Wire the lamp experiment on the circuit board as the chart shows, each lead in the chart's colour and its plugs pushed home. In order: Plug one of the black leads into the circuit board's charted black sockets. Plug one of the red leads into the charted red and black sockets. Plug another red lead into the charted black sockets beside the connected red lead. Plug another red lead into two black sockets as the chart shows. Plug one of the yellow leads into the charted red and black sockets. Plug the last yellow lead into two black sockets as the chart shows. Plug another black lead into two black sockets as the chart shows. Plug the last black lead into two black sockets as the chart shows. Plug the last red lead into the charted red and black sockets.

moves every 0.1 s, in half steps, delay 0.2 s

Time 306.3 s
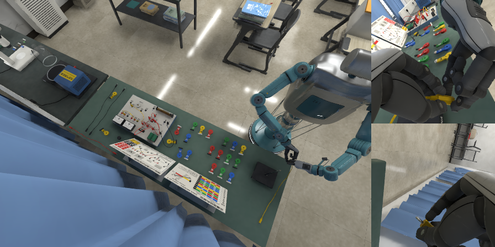C566 R668809309490557419599500488007t516531625i516562625m506544566e608756404 L668806304487596525595519476005t515463624i524442626m506444625e755766322

Rm500500502
Ri500501500m500500502
Rm500500502
hold
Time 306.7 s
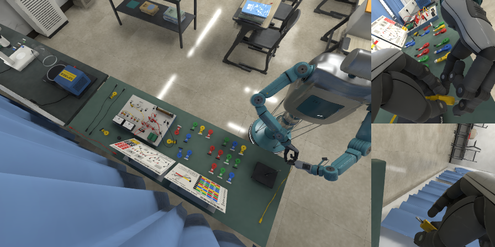C566 R668809309490557419599500488018t516524625i515569625m507545571e608756404 L668806304487596525595519476005t515463624i524442626m506444625e755766322

Rm500500502
R500500502
R499498504m500499501
R501492510m500499501
R500488518 L500498500
R486482532504506499500 L501486504492502499500
R466476544509514495500 L503470508484504498500
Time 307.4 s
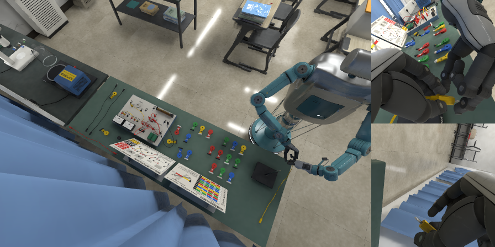C566 R668809310490557419599500488017t516524625i515569625m507544574e608756405 L668806304487596525595519476005t515463624i524442626m506444625e755766322

R438476552515522492500 L506444515470508496500
R420480552519528491500 L509422523458510494500
R424480540519528491500 L514412532454510494500
R440482526517524492500 L522412543458508494500
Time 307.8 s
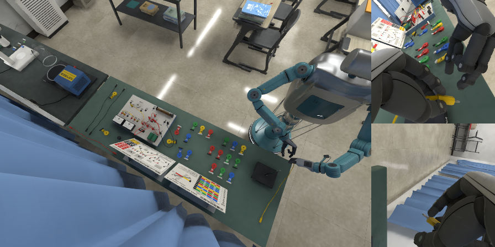C566 R660804319484563424598498478017t516524625i515569625m507543574e603755415 L668799305489599513595514471005t515463624i524442626m506444625e759765320

R466484510513518494500 L535416557468506500500e529470478
R488484496509514495500 L543422568477504503500t501490497i498507497m500504498
R499484490506512497500 L548426577483502504500
R504484488506510497500 L550430579487502504500
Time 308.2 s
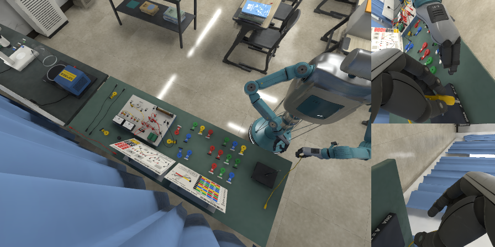C566 R647801326476573436592496461017t516524625i515569625m507543574e598750423 L673780314492598482593501463005t515463624i524442626m506444625e765759315

R504484486506508497500 L548432577489500505500
R504484486506508497500 L545438571490500503500
R504484486506508499500 L533456553494500501500
R504484488506508499500 L518472531496502501500
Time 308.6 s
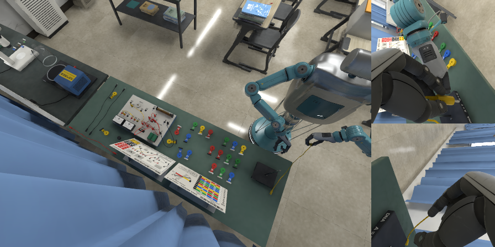C566 R647797324473577442588496454017t516524625i515569625m507543574e599750420 L684765330488595471593500463005t514463624i524443625m506444625e769755312

R504484488506510497500 L495480495
R504484486505510497500 L475480460498500500500
R504484486505508497500 L452476423496500501500
R504484488506508497500 L435468398494500503500
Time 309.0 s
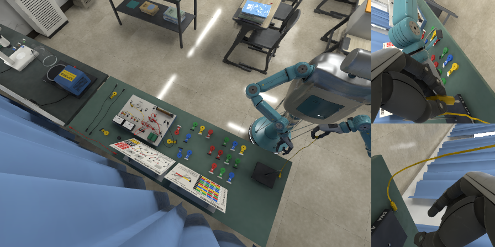C566 R648794321471580448585496447017t516524625i515569625m507543574e600749416 L688757336486593466593500462005t514463624i524443625m506444625e767751311

R504484488506508497500 L430466388494500503500
R504484486506510497500 L428464387492500503500
R504484486506510497500 L430464390491500505500
R504484488506508497500 L437462399491500505500
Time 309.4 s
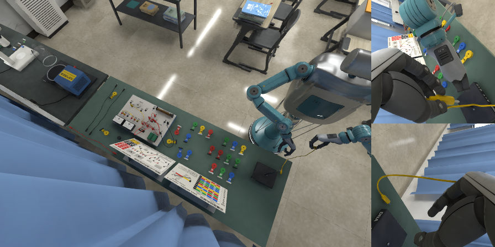C566 R649791319470583453581497442017t516524625i515569625m507543574e601748412 L675751316485592463593500462005t514463624i524443625m506444625e762744309

R504482488505508497500 L455456427
R504484488505508497500 L475448460
R504484488506508499500 L490444485
R504484486506510499500 L498442498498500502500
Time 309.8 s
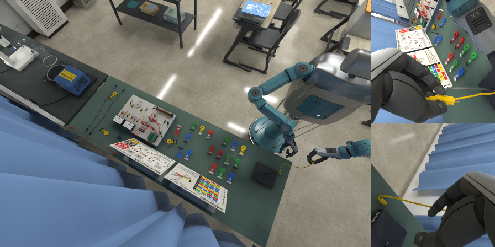C566 R649787316469586459577498436017t516524625i515569625m507543574e602747407 L662743295484590459593499462005t514463624i524443625m506444625e752735310

R504484488506510497500 L500438500498500502500
R503486490505508497500 L500430500
R501490492504506499500 L500412502
R501494494 L500398500
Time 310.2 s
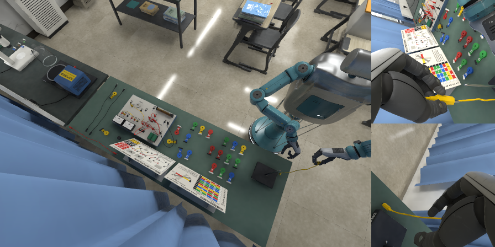C566 R650784314468588465573499431017t516524625i515569625m507543574e604745403 L661730293483589458593500462005t514463624i524443625m506444625e748726310

L500408502
L500434500
L500466500
hold
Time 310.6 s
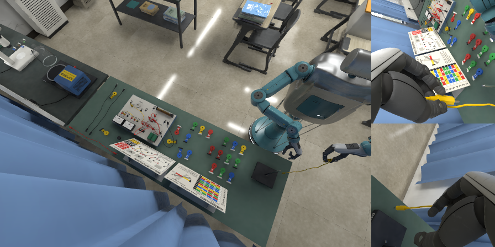C566 R650782312468589468571500429017t516524625i515569625m507543574e605745401 L661710293483589458593500462005t514463624i524443625m506444625e743711313

hold
hold
hold
Ri500501500
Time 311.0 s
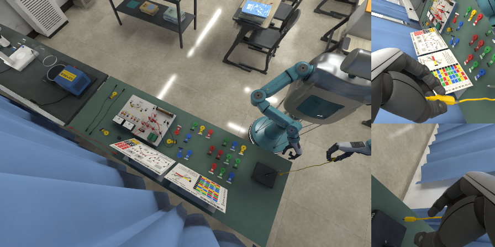C566 R650782312468589468571500429017t516524625i515569625m507543574e605745401 L661706293483589458593500462005t514463624i524443625m506444625e742708314

Rt499495501i500507502m499500506
Rt499483502i501516502m499504524
Rt500471500i504526501m498533546
Rt500470497i505529497m499555544
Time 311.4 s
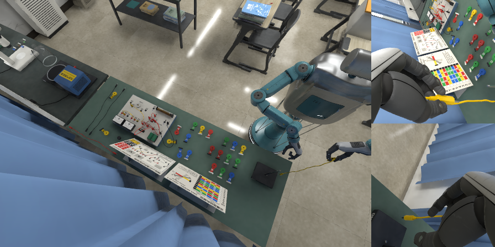C566 R650782313468589468571500429019t515523625i515571626m506543575e605745401 L661706293483589458593500462005t514463624i524443625m506444625e742708314

Rt500478496i506521496m499553527
Ri506510497m503535507
Rt500495499m502517500
Ri502504499
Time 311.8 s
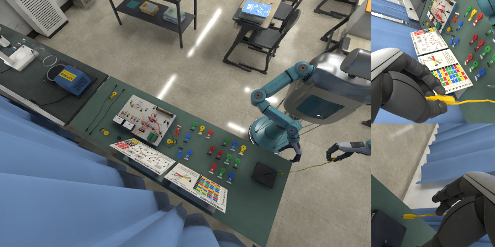C566 R650782313468589468571500429088t515493624i520601626m504590626e605745401 L661706293483589458593500462005t514463624i524443625m506444625e742708314

hold
hold
hold
hold
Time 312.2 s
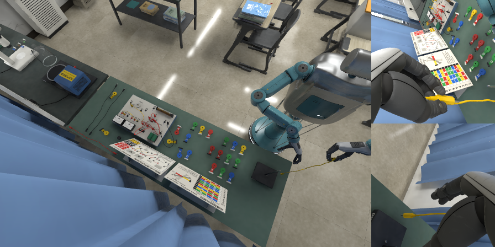C566 R650782313468589468571500429096t515487623i524604625m506606626e605745401 L661706293483589458593500462005t514463624i524443625m506444625e742708314

hold
hold
hold
hold
